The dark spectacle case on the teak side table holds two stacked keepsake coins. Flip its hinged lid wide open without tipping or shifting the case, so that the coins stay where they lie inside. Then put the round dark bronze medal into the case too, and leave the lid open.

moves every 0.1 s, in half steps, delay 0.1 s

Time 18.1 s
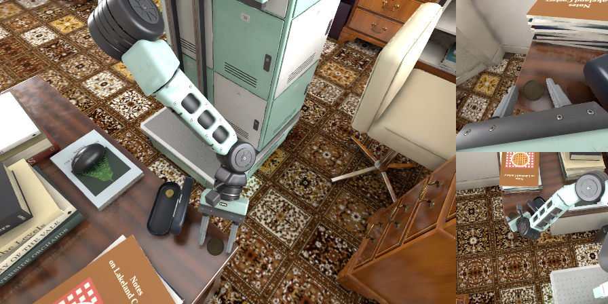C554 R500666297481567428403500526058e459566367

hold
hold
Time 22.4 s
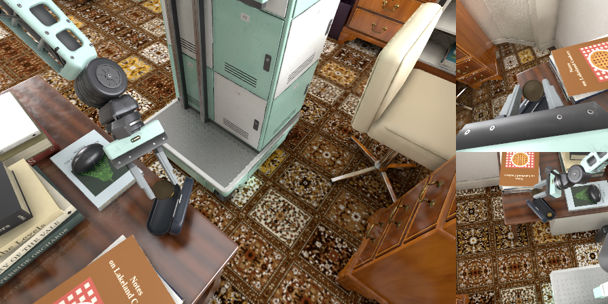C554 R473624313549567444425500434043e398523381

R468586524500460500500
R477592522500460500500
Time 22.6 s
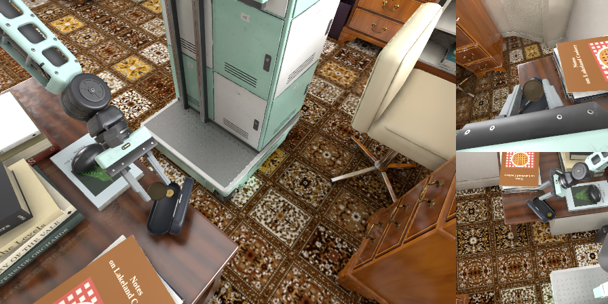C554 R468634316558567453438500422043e387538386

R484594518500460500500
R492590515500462500500
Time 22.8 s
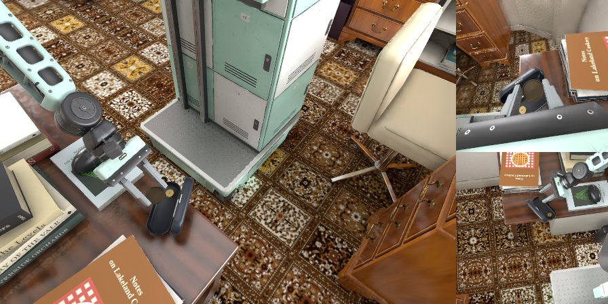C554 R466644318564567462449500414043e384549387

R495576509500470500500
R499552506500478500500e505566506
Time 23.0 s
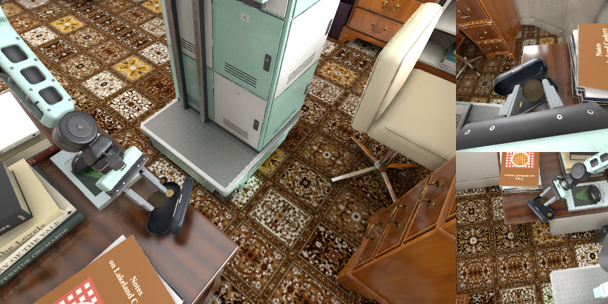C554 R465652319568566470459500409043e384558388

R501528504500488500500
hold
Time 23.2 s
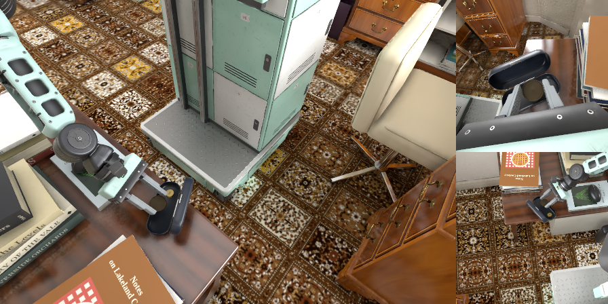C554 R465656320570566473464500407043e384563389

hold
hold
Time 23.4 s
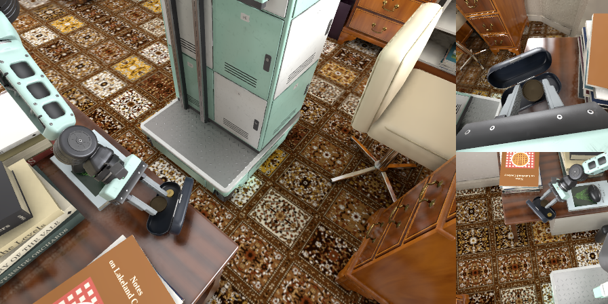C554 R465656320570566473464500407043e384563389

hold
hold
R504496499
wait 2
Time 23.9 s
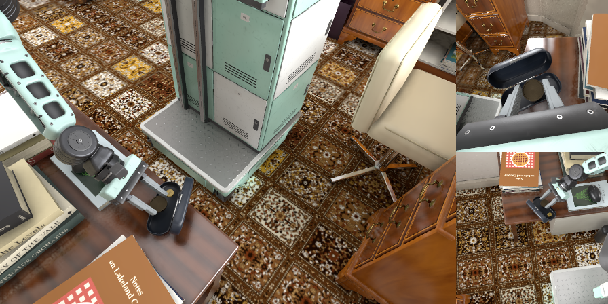C554 R465656320570566473464500407043e385563388

hold
R504512499
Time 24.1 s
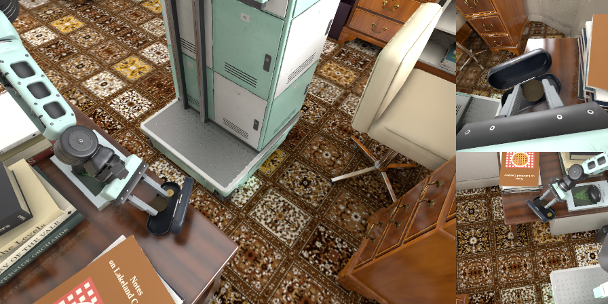C554 R466656319570566473464500407043e385563388

R509524498
R512532498
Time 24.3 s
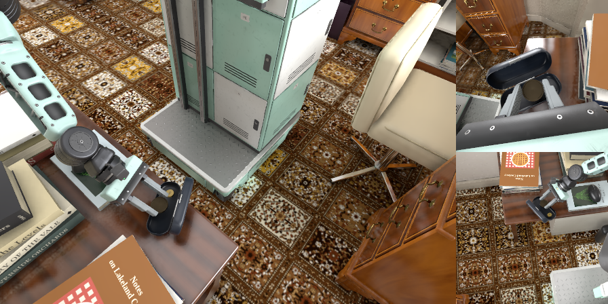C554 R466657319570566473464500407043e385564388

R509528498
R506526501
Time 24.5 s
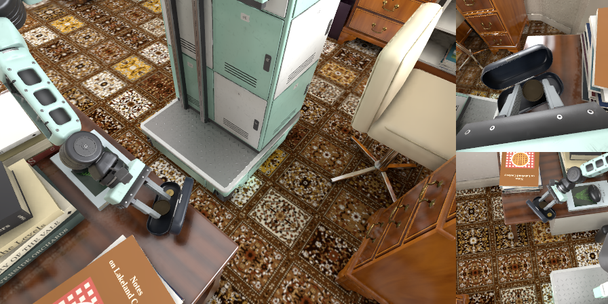C554 R467660319570566473464500407043e386567388

R503522500
R501520502
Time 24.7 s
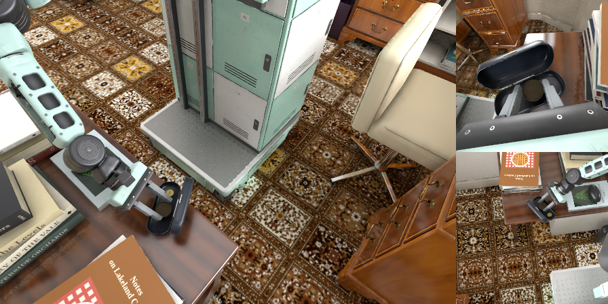C554 R467664319570566473464500407043e388570388

R503518500501500502510
R500510500501500502506
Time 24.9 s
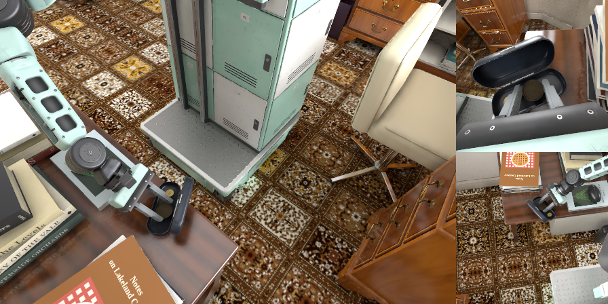C554 R467665319570566473464500407043e388571388

hold
hold
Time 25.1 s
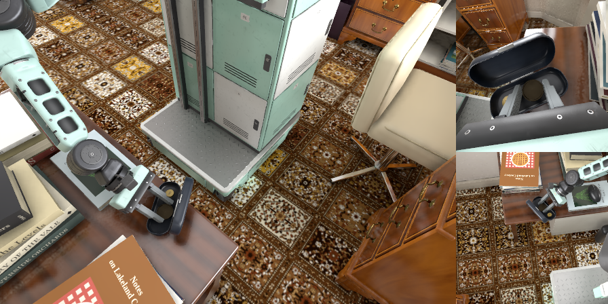C554 R467666319569567474464500407053e389572387

hold
hold
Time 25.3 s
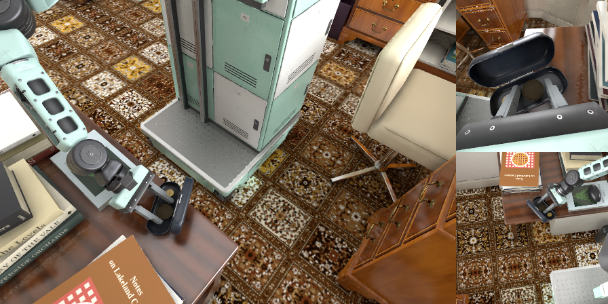C554 R467666319569567474464500407049e389572387

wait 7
R498482501
R494464502
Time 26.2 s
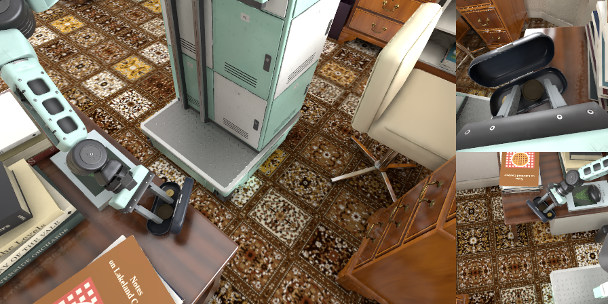C554 R467666319569567474464500407049e389572387

R483438504
R471422506
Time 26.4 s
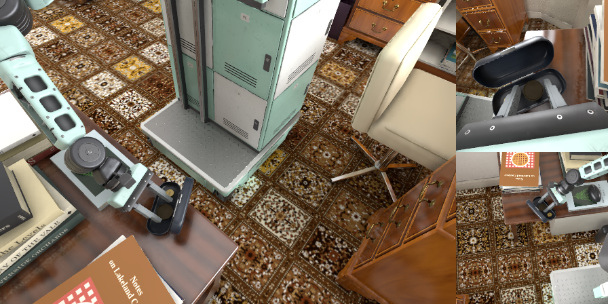C554 R466662319569567474464500407049e386566388

R461410506
R457410507
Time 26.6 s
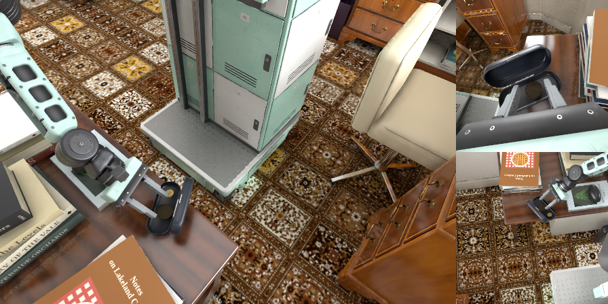C554 R463654320569567473464500407049e383558389

R464426507
R475448505e475466523
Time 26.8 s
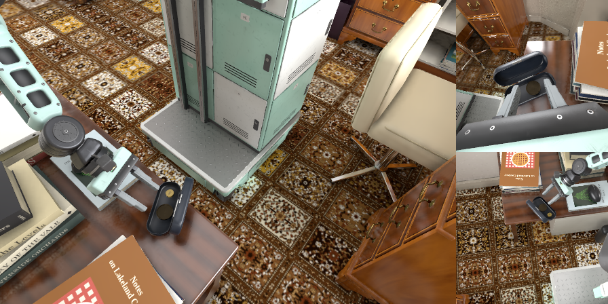C554 R460647320569567473464500407049e381554390

R487472503e484486516
Re495498504
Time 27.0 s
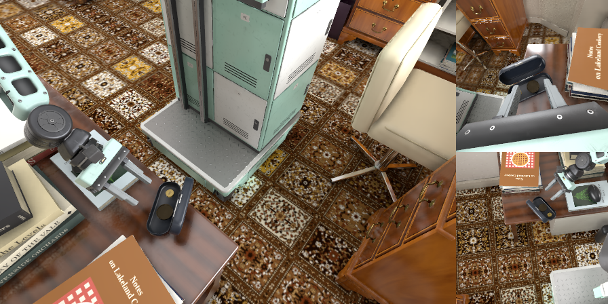C554 R457641321569567473464500407049e378550392

hold
hold
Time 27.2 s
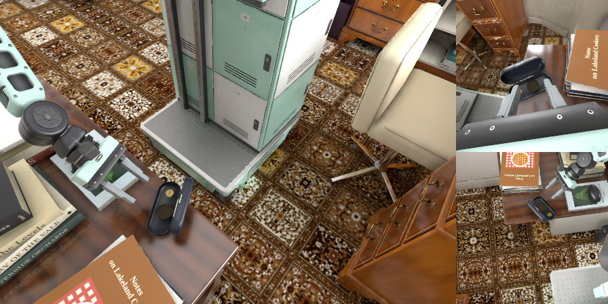C554 R456640321569567474464500407049e378550393

hold
hold
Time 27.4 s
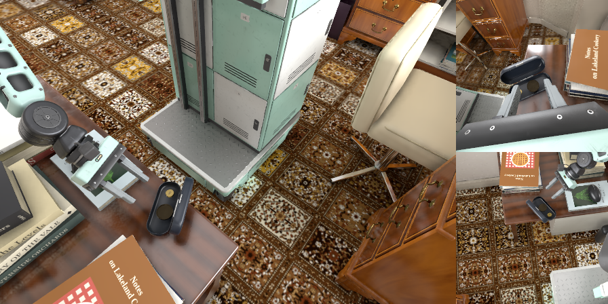C554 R456640321569567474464500407049e378550393

hold
hold
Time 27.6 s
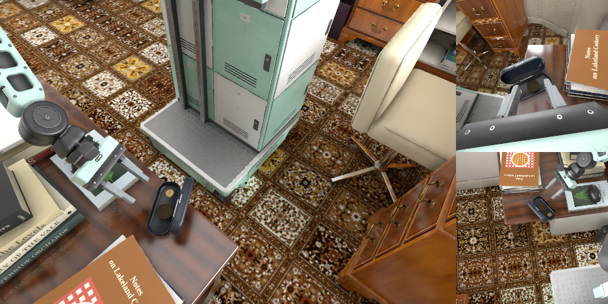C554 R456640321569567474464500407049e378550393

hold
hold
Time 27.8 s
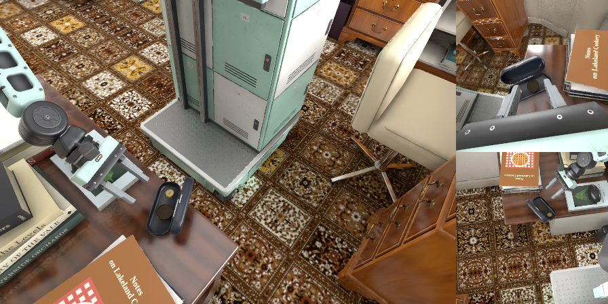C554 R456640321569567474464500407049e378550393

hold
hold
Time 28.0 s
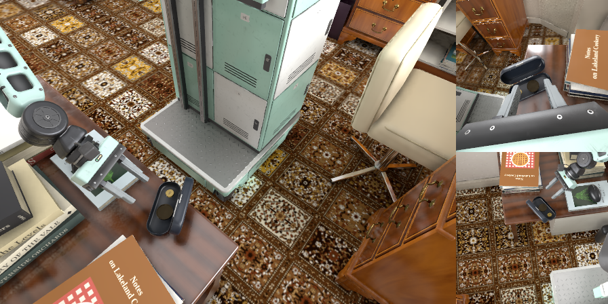C554 R456640321569567474464500407049e378550393

done
